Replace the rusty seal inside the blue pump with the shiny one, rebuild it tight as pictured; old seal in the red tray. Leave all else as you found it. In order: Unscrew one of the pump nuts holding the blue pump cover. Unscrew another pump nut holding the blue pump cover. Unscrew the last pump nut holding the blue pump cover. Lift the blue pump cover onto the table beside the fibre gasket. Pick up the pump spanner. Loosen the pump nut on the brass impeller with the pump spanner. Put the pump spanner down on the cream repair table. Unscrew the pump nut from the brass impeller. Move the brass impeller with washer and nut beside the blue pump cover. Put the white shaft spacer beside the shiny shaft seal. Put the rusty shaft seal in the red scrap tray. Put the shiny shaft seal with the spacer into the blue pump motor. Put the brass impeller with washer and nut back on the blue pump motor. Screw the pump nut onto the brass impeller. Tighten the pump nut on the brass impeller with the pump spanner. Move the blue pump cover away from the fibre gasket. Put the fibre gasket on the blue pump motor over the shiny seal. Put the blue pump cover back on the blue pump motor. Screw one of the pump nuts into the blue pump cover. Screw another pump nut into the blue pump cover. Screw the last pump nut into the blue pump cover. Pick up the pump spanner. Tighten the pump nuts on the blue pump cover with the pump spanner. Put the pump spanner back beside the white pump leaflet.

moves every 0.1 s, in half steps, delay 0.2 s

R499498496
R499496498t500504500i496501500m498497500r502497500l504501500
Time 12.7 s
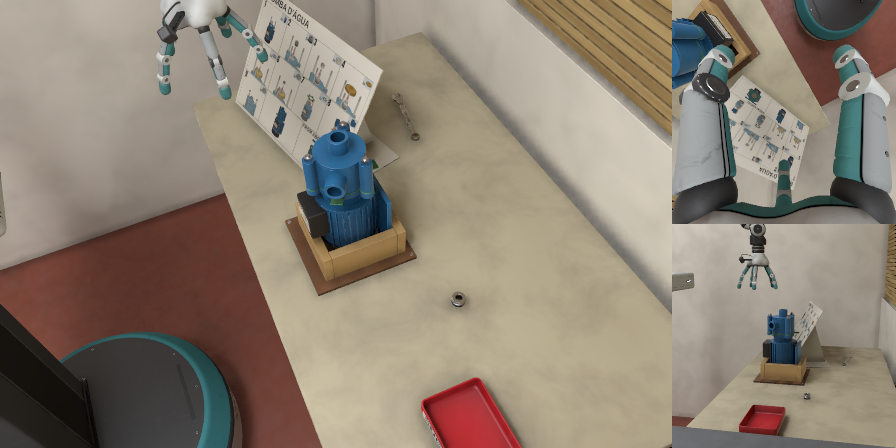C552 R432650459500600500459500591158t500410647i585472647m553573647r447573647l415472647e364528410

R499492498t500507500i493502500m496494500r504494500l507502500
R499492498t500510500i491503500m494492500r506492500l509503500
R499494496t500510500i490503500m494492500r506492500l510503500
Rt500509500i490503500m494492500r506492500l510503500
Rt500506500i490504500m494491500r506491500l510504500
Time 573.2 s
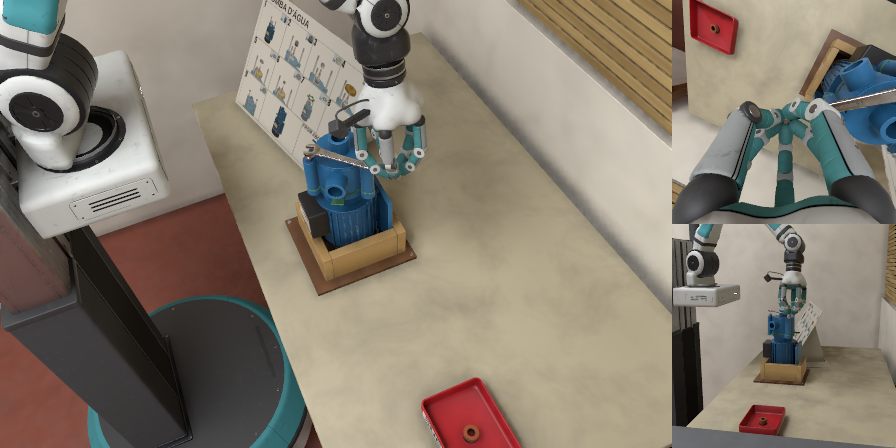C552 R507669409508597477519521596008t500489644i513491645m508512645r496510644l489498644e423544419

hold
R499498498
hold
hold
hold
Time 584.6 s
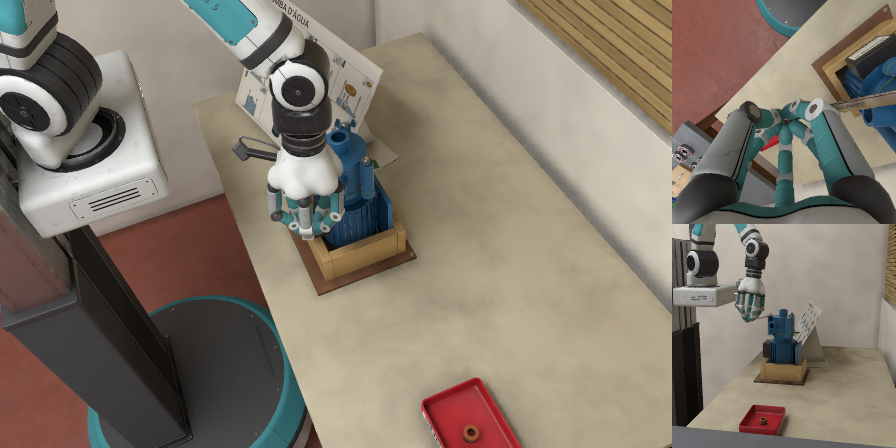C552 R473674386493598484595512528008t500489644i513492645m508512645r496510644l489498644e409539411

R500474490
R501460496
R508456502502492500500
R519462507502482500500
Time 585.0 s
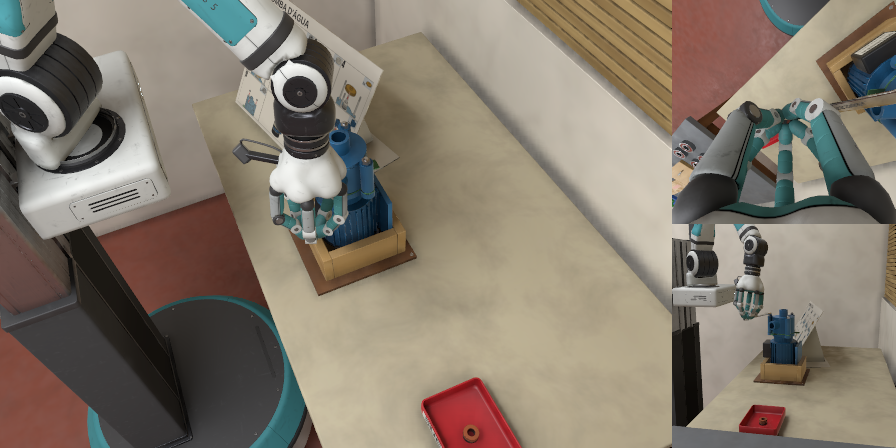C552 R474670383493598484595512529008t500489644i513492645m508512645r496510644l489498644e408538411

R542478512502462500500
R566490518502444499500
R581498524500432498500
R588498528500430498500
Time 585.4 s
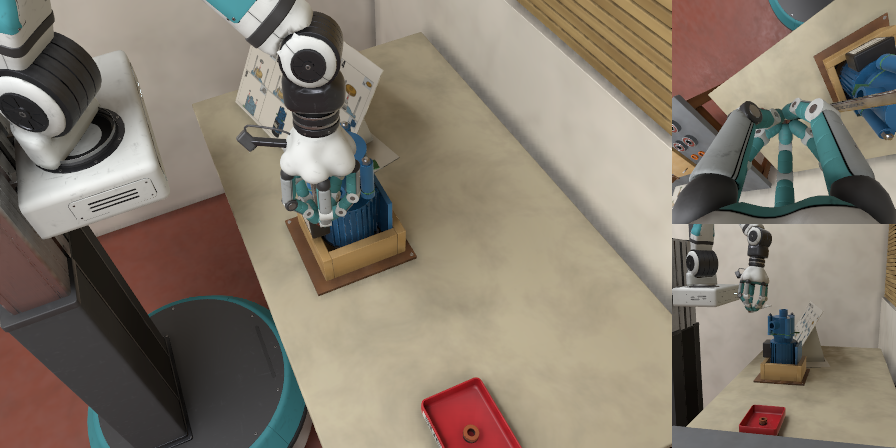C552 R481664385496599484587511548008t500489644i513492645m508512645r496510644l489498644e406538412

R594498529500436498500
R596496528499446498500
R596496528499458498500
R594496529498470500500
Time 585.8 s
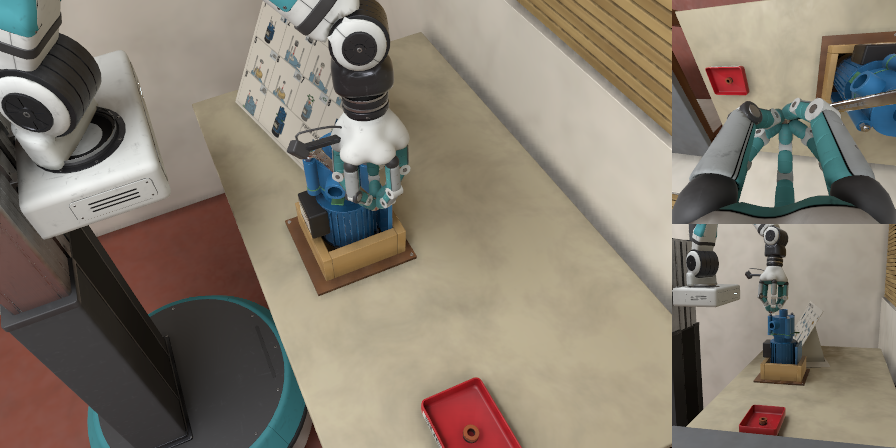C552 R501664391505599484554511584008t500489644i513492645m508512645r496510644l489498644e416541412

R590496528500482500500
R582496526500488500500
R562498517
R540498512500496500500
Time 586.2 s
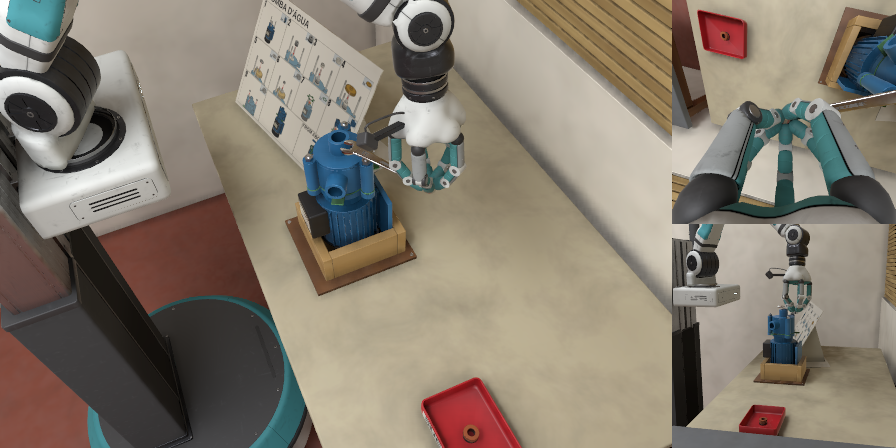C552 R522663398508598484536512593008t500489644i513492645m508512645r496510644l489498644e429547413

R523496506
R512496503500498498500
hold
hold
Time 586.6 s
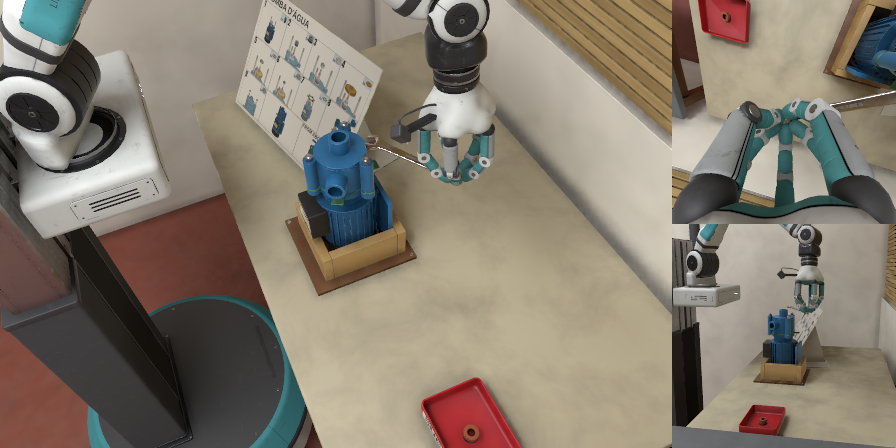C552 R530663400508598484533512593008t500489644i513492645m508512645r496510644l489498644e436551414

R498498500
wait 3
R489512501493500502500
R483524504487500503500
R486528507487500503500
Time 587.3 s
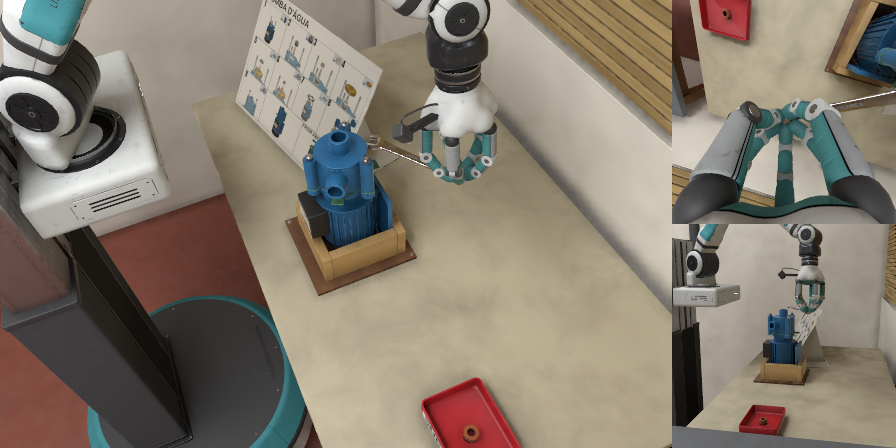C552 R531663400509598484533512594008t500489644i513492645m508512645r496510644l489498644e436551414

R493520504491500504500
R496514501493500502500
R498508501496500501500
hold
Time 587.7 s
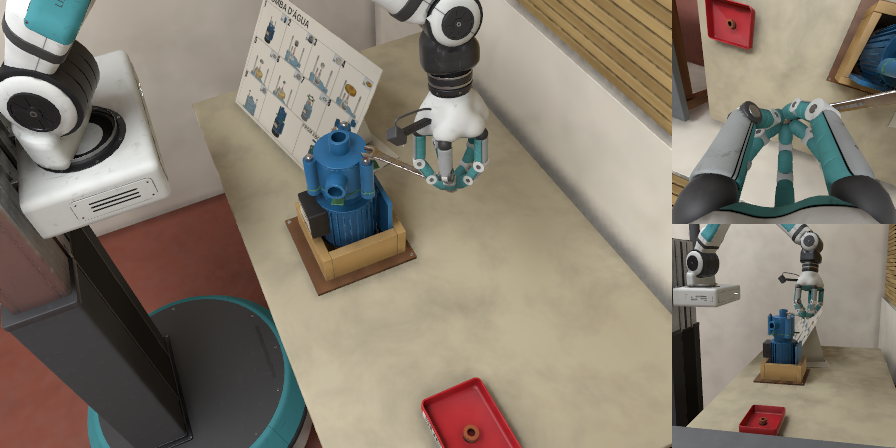C552 R528669401506597476532521592008t500489644i513492645m508512645r496510644l489498644e439553416

hold
hold
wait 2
R498502500500500502500
R498504500500498502500
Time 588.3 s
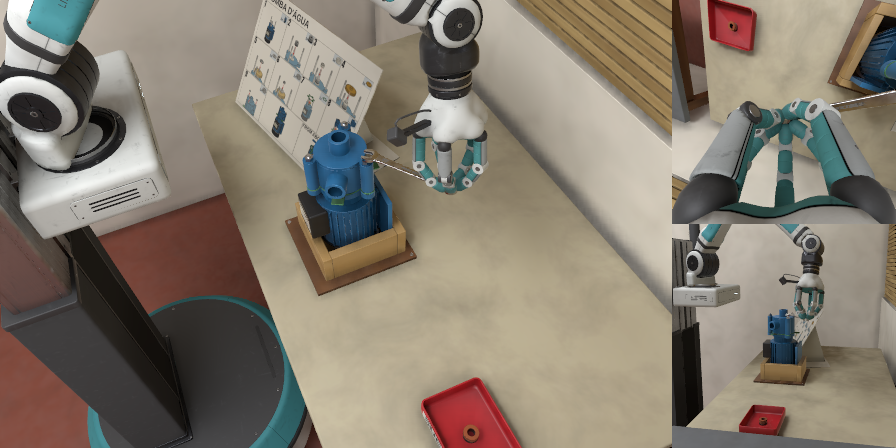C552 R528670401506596474532523592008t500489644i513492645m508512645r496510644l489498644e439553417

R498506500
R498504500
R498502500
hold
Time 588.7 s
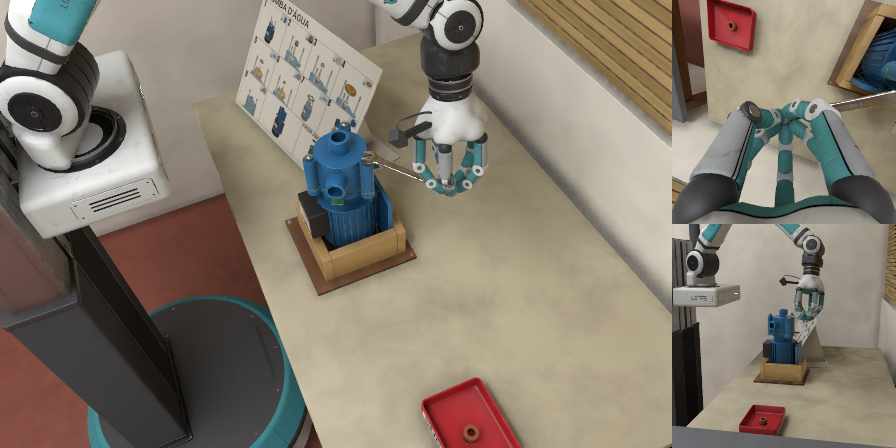C552 R528671401505596474531524592008t500489644i513492645m508512645r496510644l489498644e440554417

R498500500
R497500497
hold
R497498495
R497498495
